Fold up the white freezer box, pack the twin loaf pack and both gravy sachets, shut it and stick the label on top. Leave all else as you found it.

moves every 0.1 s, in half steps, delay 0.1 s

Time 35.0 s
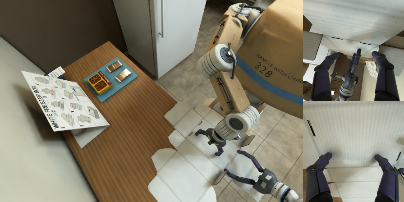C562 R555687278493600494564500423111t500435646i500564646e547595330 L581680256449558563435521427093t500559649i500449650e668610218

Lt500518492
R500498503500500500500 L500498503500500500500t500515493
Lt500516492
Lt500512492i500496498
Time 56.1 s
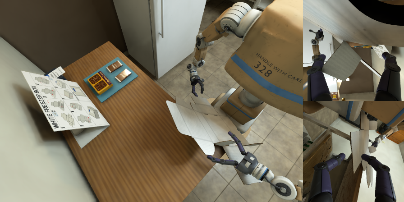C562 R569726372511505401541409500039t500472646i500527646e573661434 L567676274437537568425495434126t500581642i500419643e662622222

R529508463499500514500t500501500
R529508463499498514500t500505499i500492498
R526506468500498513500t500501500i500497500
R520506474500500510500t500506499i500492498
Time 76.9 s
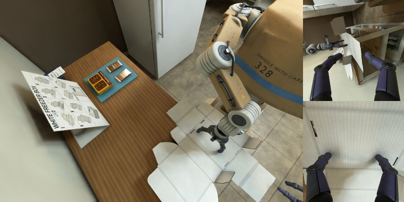C562 R558687281493600494565500424115t500434646i500566647e545594331 L625680231430534563512592463059t500538646i500463647e707620226

L494472502482514510500t500507500i500493500
Rt500500499 L494470502482514510500
L494470502480516511500t500507500i500492500
L494470502480516511500
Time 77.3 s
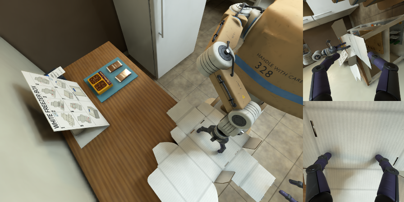C562 R558687281493600494565500424115t500434646i500566646e545594331 L624675231434538564501587450074t500546646i500456647e706617225

Rt500500501 L493474504480516511500t500507500i500492500
L491476505479516512500
Rt500501501 L485484510477516513500t500507500i500493500
Ri500499501 L479492515476518512500t500504500
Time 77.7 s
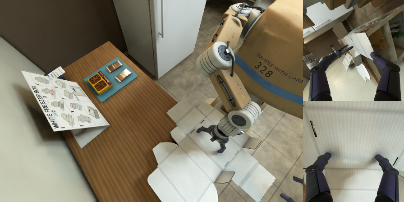C562 R558687281493600494565500424115t500433646i500566646e545594331 L623671231438542566488578439089t500553646i500448647e704614223

R501512504 L476500517475518513500t500507500i500493500
Rt500501501 L473502517475518513500t500504500i500496500
L473504517475520513500t500507500i500492500
L471502518475520513500t500504500i500496500
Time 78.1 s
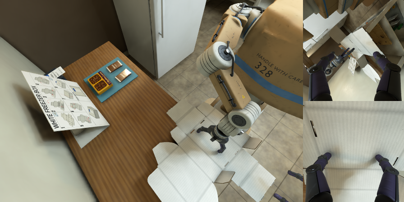C562 R558687281493600494565500424115t500434646i500566646e545594331 L618671234442548566473565429103t500560646i500441647e701613222

L473504517475518513500t500508500i500492500
L473504517474518516500t500504500i500496500
L473504517473518514500t500507500i500492500
L473502517475518513500t500504500i500496500
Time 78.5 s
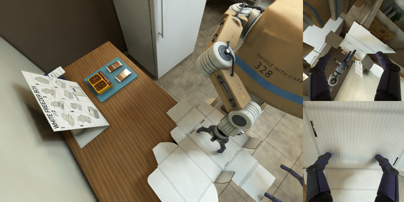C562 R558687281493600494565500424115t500434646i500566646e545594331 L612673237446554564457547423118t500568646i500433647e697613221

L474502519475520513500t500507499i500493499
Ri500499501 L474504519475520513500
L474504519473518514500t500508497i500492497
L473504517473518514500t500504498i500496498
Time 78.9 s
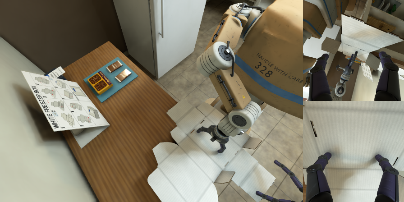C562 R558687281493600494565500424115t500434646i500566646e545594331 L607674240449561561443529423126t500575645i500425646e693613220

L473502517473518514500t500507496i500492496
L473502517475518513500t500502498i500497498
L474502519476518515500t500508495i500492495e478494495
L474506519477516513500t500501500i500499499
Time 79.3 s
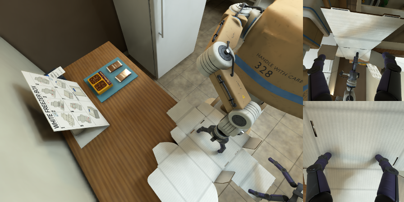C562 R558687281493600494565500424115t500434646i500566647e545594331 L601676243450567556431509428126t500581642i500419643e689613219

L470514527482514510500t500508494i500491493
Ri500499501 L465522536487508506500t500501499i500498498
L465526542493504504500t500509493i500491493
L465528542t500504497i500495497
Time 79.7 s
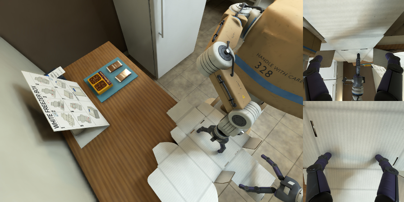C562 R558687281493600494565500424115t500434646i500566647e545594331 L595679249451570552425496434126t500588638i500413638e683614218

L473522533t500507494i500492495
Rt500501500 L481514524i500495497
L491506515
hold
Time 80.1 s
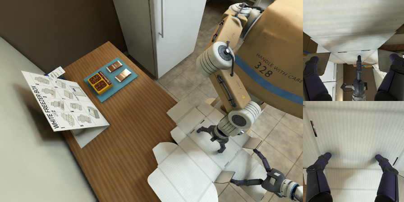C562 R558687281493600494565500424115t500434646i500566647e545594331 L590684254451570552425496434126t500595632i500406634e677618219

hold
Rt500502500
Li500501500
L497492505t500497502i500505503
L493484514t500497503i500503502
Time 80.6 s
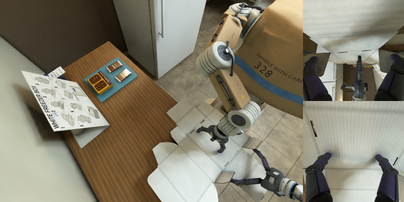C562 R558687281493600494566499424115t500434645i500566647e545594331 L589684255451570552425496434126t500595631i500406633e677618219

L486476524t500494504i500510506
Rt500502501 L480476532502500499500t500499501i500500499
L473482540i500499499
L469490541t500503499i500495497
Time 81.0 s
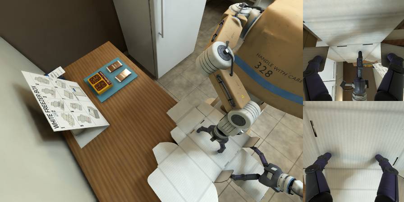C562 R558687281494600494565499424115t500434645i500566647e545594331 L586680259451570552425497434126t500591635i500411637e675618219

Rt500502501 L468500539t500502499i500496498
L467510535t500504496i500494496
L469520531t500504496i500494497
L470526527t500506494i500492495
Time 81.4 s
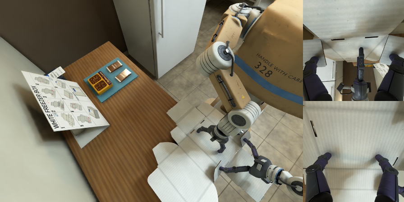C562 R558687281493600494565500424115t500434646i500566647e545594331 L579681266451570553425497434126t500595632i500406633e668620220

Rt500502502 L475530520t500505495i500492495
L480532516t500505495i500494495
L486528511i500496497
L491518508500500497500
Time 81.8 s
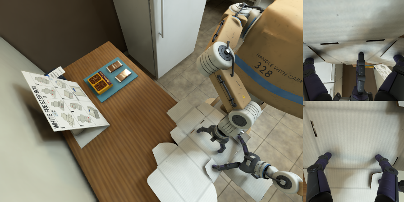C562 R558687281493600494565500424115t500434647i500566647e546594331 L575688270451569553425497434126t500600627i500398629e662624223

Rt500502500 L495508504i500498499
Li500501501
hold
L501500504t500503498i500504503
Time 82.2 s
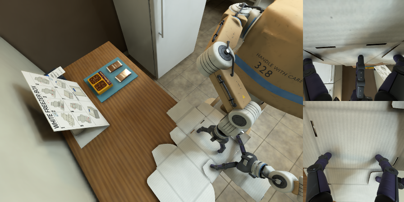C562 R558687281493600494565500424115t500434646i500566647e546594331 L574689270452570553425498434126t500600627i500395626e660625223

Li500504503
Li500505503
Rt500502500 Lt500498501i500506504
L498498501t500493505i500511508
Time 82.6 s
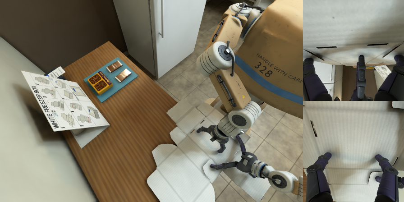C562 R558687281493600494565500424115t500434646i500566647e545594331 L574689270452570553424498435126t500602626i500398629e660625223

L503486495t500487509i500519513
L510472487500498500500t500480512i500531517
Ri500498500 L521462475502498499500t500473513i500545517
L530458465t500475512i500540510e534466482
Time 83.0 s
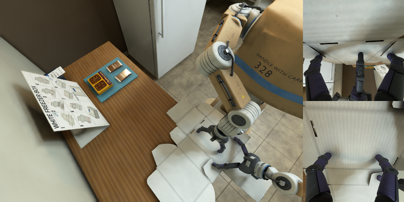C562 R558687281493600494565500424115t500434646i500566647e545594331 L575686268452570553425499434126t500586637i500419642e661623223

L540466464504500502500t500489506i500517503
Rt500502501i500498501 L546478468507502505500t500515496i500473491
L551492474508502506500t500521492i500465489
L550500485506502508500t500508499i500482496
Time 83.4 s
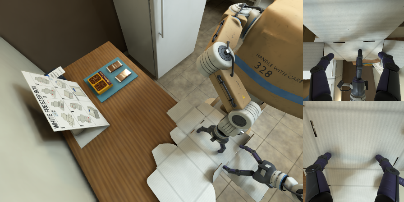C562 R558687281493600494565500424116t500433646i500566646e546594331 L584680261451567555425499434126t500578643i500431646e671619220

L554510510501502507500t500502499i500486494
L557518531495504509500i500483493
Ri500498502 L546536537489504515500i500477490
Ri500496502 L528544528485504520500t500493504i500485495
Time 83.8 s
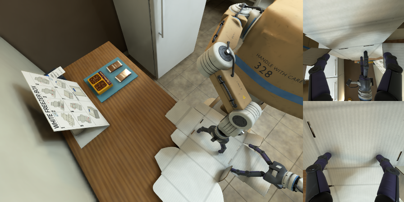C562 R559687281493600494566500425118t500434646i500568646e546594330 L594683262447564555425493435126t500585640i500427646e683620220

Ri500494502 L510540525485496520500t500502499i500479488
L499530524490486516500t500501499
L491514520495480509500t500506496i500488491
Rt500506502i500490503 L490504516500480503500t500504497i500499499
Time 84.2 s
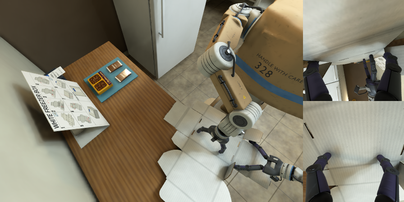C562 R559687281493600494566500425120t500433646i500570646e546594330 L595690266436562546430479432126t500585640i500406635e689625222

Rt500509502i500484504 L493498511501486502500t500497501i500502501
Rt500511502i500481504 Lt500485507i500518510
Rt500512502i500479504 Lt500472510i500536515
Rt500512502 Lt500465509i500552513
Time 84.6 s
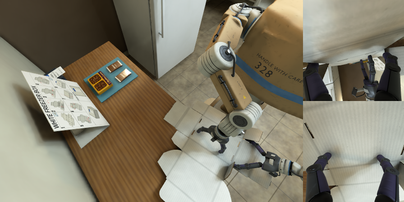C562 R558687281493600495566501425118t500434646i500569646e546594330 L594690268432561541436479426126t500578643i500413639e691627223

Lt500515493i500495497
Rt500509502i500484503 Li500481492
Rt500506502i500488503 Lt500529488i500474489
Rt500504501i500491502 Lt500509495i500488494
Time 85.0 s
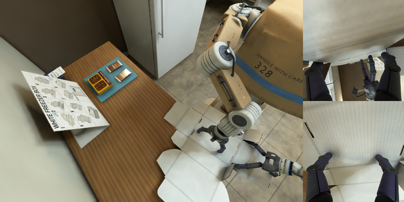C562 R558687281493600494565500424113t500436646i500566646e546594331 L594690268432561541436479427126t500583640i500417640e691627223

Rt500503501i500493502 Lt500501499i500499499
Rt500502500i500495501 Li500503502
Rt500501500i500496501 Lt500499501
Ri500497501 L501496502t500498501i500503502
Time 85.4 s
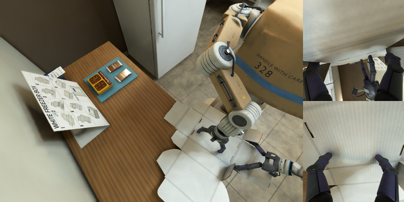C562 R558687281493600494565500424113t500435646i500565646e546594331 L594690268432561541436479427126t500588638i500412638e691627223

Rt500500501 L507496502499500498500
Ri500498501 L515494503t500499500i500502501
L528490503499500498500t500492504i500514506
L535486502500500497500t500498502i500504503
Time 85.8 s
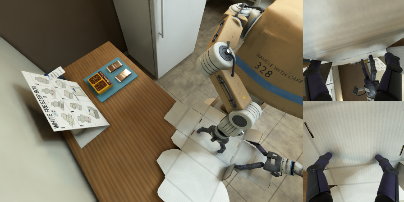C562 R558687281493600494565500424113t500435647i500565646e546594330 L596690268433562541436479427126t500586638i500415639e692627223

L533482502504498492500
Rt500499500i500499501 L526478500510494490500i500499500
L516472500516490485500t500490504i500517506
L504470505519490482500t500499501i500499500
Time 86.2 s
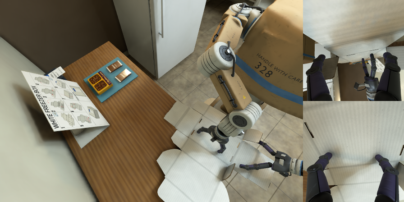C562 R558687281493600494565500424113t500435647i500565646e546594330 L602686267435563542437485424126t500583641i500420643e697623223

L487468516517494486500
L475470523511496491500
L469472528506496495500
L469480528502492499500
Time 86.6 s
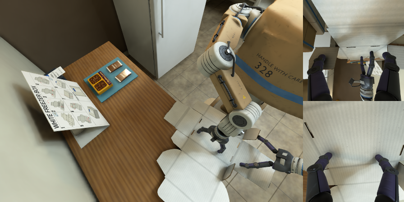C562 R558687281493600494565500424113t500435647i500565646e546594331 L599681270438564545440499420126t500582642i500419643e694621222

L473490527499482498500i500499499e472508497
L479502525499474498500e476514502
L483514524499466498500
L486522524496466501500
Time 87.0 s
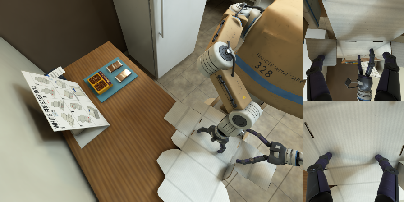C562 R558687281493600494565500424113t500435647i500565646e546594330 L594680275434565537451500413126t500583642i500417642e688623221

L489524522488470505500i500501500
L494520518484478508500
L497516513485486507500
L499508508489492506500
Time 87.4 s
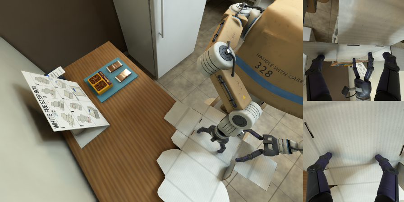C562 R558687281493600494565500424113t500435647i500565646e546594330 L592685278426565519468492405126t500583642i500418641e685632225

hold
hold
L498500501i500502501
hold
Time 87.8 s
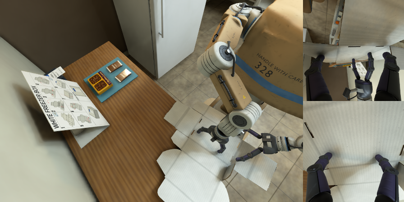C562 R558687281493600494565500424113t500435647i500565646e546594330 L592685278425564515471488405126t500583641i500417641e686636227

hold
L499492498503504497500i500502502
L503486495509510495500
L509472485512524493500i500502502
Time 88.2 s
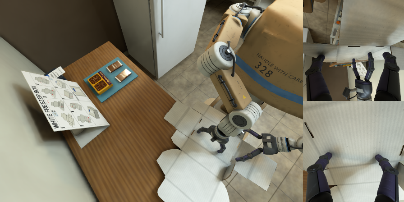C562 R558687281493600494565500424113t500435647i500565646e546594330 L592685278426564518469490405126t500583641i500418642e686635226

L519466479515538493500i500502501
L531474475511544494500
L538490477504542499500i500500499
L531510487495532504500i500499499
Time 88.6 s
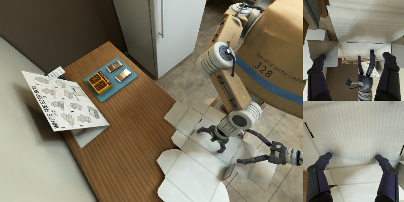C562 R558687281493600494565500424113t500435647i500565646e546594330 L597680274435565540446499416126t500583642i500420643e690624222

L521528501488520510500t500503498i500495497
L510540510480510516500
L503542513477502522500t500504497i500495497
L494532515481492518500
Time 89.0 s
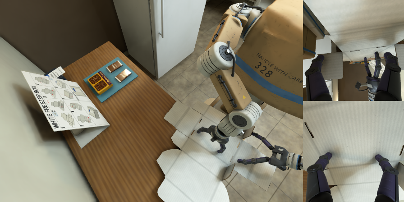C562 R558687281493600494565500424113t500435647i500565646e546594331 L601686274436564542437486424126t500585640i500416641e694624223

L488520517489482512500t500501499
L486508517497478505500
L490500513501480502500
L495496509501486502500
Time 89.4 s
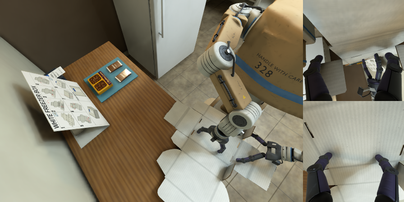C562 R558687281493600494565500424113t500435647i500565646e546594331 L598690276427561531447477419126t500587638i500414639e695631226

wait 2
L500498503500500500500
hold
L500496503504500499500
L501492504509500498500i500502501
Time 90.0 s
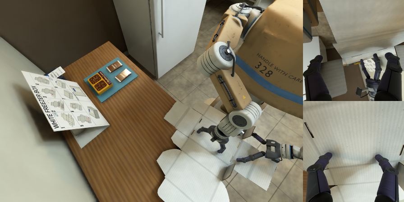C562 R558687281493600494565500424113t500435647i500565646e546594330 L598690277426561528450477416126t500587638i500414639e696633227

L504484505517500496500t500496502i500507503
L504478505525500493500t500493504i500512506
L496474498531500487500t500491505i500514506
L488470489532500482500t500493503
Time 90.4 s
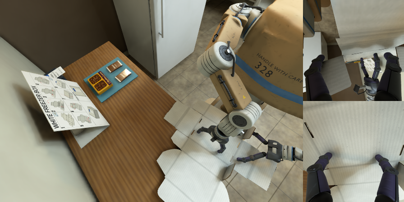C562 R558687281493600494565500424113t500435647i500565646e546594331 L599688277427559535449488415126t500583640i500419642e696631226

L477468478530500480500t500499500i500505502e469466479
L469468469528498480500t500505497i500498499
L471474467523498484500t500508496i500494497
L474478472517498489500t500504499i500497499
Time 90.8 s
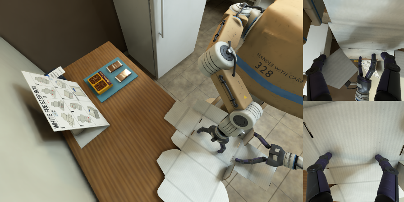C562 R558687281492600494565501424113t500435647i500565647e546594330 L596683274434559547449511415126t500579642i500420642e691625222

L481484477511496494500i500499500
L484486480t500498502i500503503
L487488485502496499500i500505503
L490490490i500506504
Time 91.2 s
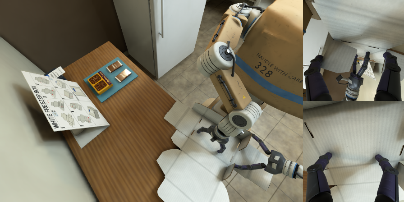C562 R558687281493600494565500424113t500435647i500565646e546594331 L592681269437558551451520415126t500583641i500414640e689623221

L493494495i500507503
Li500507504
Li500508504
hold
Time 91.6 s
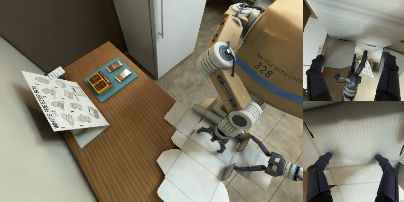C562 R558687281493600494565500424113t500435647i500565646e546594331 L591680267436558550451520415126t500582642i500416641e688623221

Lt500501499i500506502
L497498503i500506502
L499500506497500500500t500504497i500502500
L503502510496502501500i500501499
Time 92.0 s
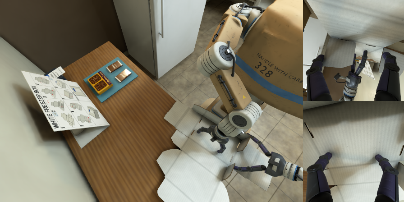C562 R558687281493600494565500424113t500435647i500565646e546594331 L591680267436558550451520415126t500583641i500418642e688623221

L509502514495504504500t500506496i500498497
L511504517495506504500i500498497
L512506511493508504500t500499500i500501500
L509504495488512502500i500502502
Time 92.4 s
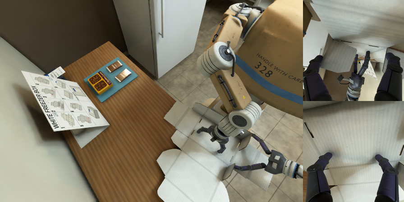C562 R558687281493600494565500424113t500435647i500565646e546594330 L593681270437559551448517416126t500589637i500414638e689623221

L508502478486514499500t500499501i500497499
L497500468487512497500t500492504i500509504
L487500469490508498500t500481508i500526509
L474504462t500470510i500543511
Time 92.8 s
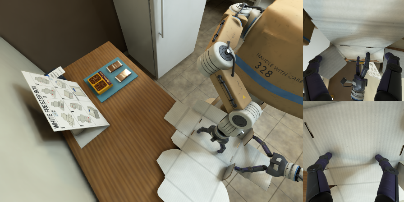C562 R558687281493600494565500424113t500435647i500565646e546594331 L594682266441563551441510420126t500585639i500414638e688621221

L463504455t500505499i500495500
L464508457
L469510466502500499500t500513497i500482497
L481522480508498494500t500507496i500490495
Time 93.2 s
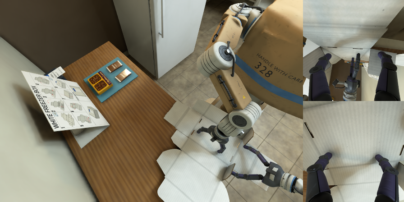C562 R558687281493600494565500424113t500435647i500565646e546594331 L588683257442564551440509420126t500578644i500426645e682621220

L486530493512498490500
L487530503514506491500t500505496i500494496
L484520508511516494500t500500499i500499499
L482510510506520498500t500502498i500497498
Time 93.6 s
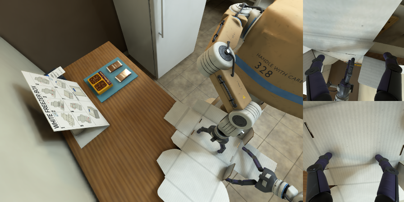C562 R558687281493600494565500424113t500435647i500565646e546594331 L585689255446563556440518422126t500584640i500417641e675624221

L485502510502518499500t500502499i500498499
L492498506500510500500
L498496504
hold
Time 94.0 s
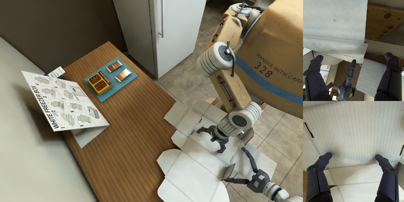C562 R558687281493600494565500424113t500435647i500565646e546594331 L582691256454561564431521431126t500587639i500414639e665624222

hold
L500496503497500503500t500501499i500499499
L499494506496500508500t500504497i500496497
L502488509494498515500
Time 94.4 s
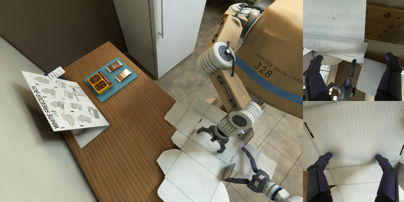C562 R558687281493600494565500424113t500435647i500565646e546594331 L582690256453561563431519430126t500587638i500414639e666624222

L502484512491498520500t500505496i500494496
L507480518488498523500t500505496i500495496
L511474522485498525500t500505495i500494496
L514474530483500527500t500507494i500494496
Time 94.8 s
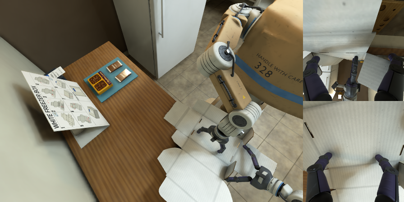C562 R558687281493600494565500424113t500435647i500565646e546594331 L582687258444559559430505429126t500593633i500408635e673625221

L518478534486500527500t500508493i500493496e550502501
L522488539489502527500t500507494e548508505
L524496545489500527500t500505495e546514509
L516502544491494523500
